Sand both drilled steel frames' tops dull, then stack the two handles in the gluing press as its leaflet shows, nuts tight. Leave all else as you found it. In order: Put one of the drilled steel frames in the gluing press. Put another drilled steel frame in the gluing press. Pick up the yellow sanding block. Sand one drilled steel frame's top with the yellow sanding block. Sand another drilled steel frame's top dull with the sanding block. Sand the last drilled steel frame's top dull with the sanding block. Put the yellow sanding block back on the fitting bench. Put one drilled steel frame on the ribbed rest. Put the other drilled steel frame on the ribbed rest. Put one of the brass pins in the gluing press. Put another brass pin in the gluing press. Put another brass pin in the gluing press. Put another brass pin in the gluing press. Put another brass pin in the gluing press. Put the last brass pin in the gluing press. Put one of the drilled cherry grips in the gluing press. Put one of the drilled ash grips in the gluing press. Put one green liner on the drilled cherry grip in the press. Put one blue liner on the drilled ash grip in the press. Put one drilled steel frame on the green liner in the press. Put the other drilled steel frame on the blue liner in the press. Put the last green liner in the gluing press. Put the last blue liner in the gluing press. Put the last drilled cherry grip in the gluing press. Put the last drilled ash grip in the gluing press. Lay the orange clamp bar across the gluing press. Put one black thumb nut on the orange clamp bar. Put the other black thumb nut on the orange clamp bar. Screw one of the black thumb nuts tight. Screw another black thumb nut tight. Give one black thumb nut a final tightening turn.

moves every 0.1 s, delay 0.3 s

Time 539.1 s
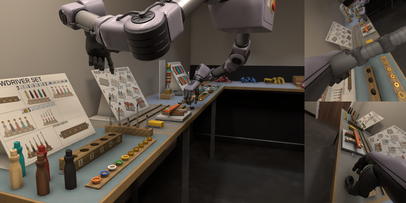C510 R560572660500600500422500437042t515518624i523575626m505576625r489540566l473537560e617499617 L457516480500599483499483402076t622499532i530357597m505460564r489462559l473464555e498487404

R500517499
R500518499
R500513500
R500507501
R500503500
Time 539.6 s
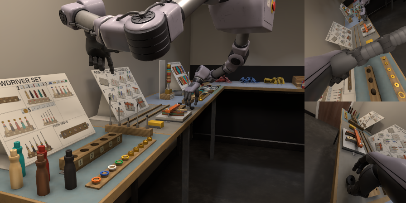C510 R560576659500600500422500437042t515518624i523575626m505576625r489540566l473537560e615500616 L457516480500598483499483402076t622499532i530357597m505460564r489462559l473464555e498487404

hold
hold
Rt500504500i500496500m500497501
Rt500505500i499494500m500496501
Rt500505500m500495500
Rt500504500i499494500m500494500
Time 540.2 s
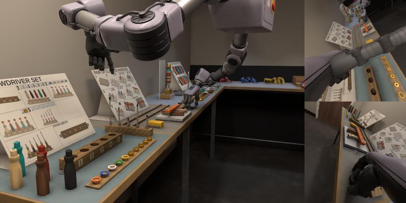C510 R560580659500600500422500437042t515518624i523575626m505576625r489540566l473537560e612500616 L457516480500598483499483402076t622499532i530357597m505460564r489462559l473464555e498487404

Rt500504500i499494500m500494500
Rt500504500i499494500m500495500
Rt500504500i499494500m500494500
Rt500499500i500499500m500494500
Rt500505499i500497499m500498499
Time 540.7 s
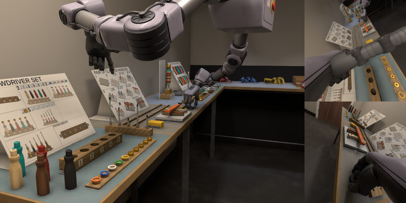C510 R560579659500600500422500437028t515524624i522567626m505568626r489540566l473537560e612500616 L457516480500599483499483402076t622499532i530357597m505460564r489462559l473464555e498487404

Rt501513497i500494498m500497498r500500498l500500498
Rt501515496m500497497r500500497
Rm500495498l500500497
Rt501513497i499492498m500493498r500500497
Rr500500497l500500498
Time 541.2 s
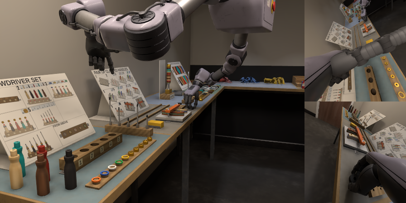C510 R560579659500600500422500437024t515525624i522564626m505565626r489540566l473537559e612500616 L457516480500598483499483402076t622499532i530357597m505460564r489462559l473464555e498487404

R500492500l500500498
R500477500t502514497r500500497l500500498
R499463499m500493497l500500498
R497454495t502516496i499492497r500501497l500501498
R491458484500497501500t502518495i499491497m500492497l500501498
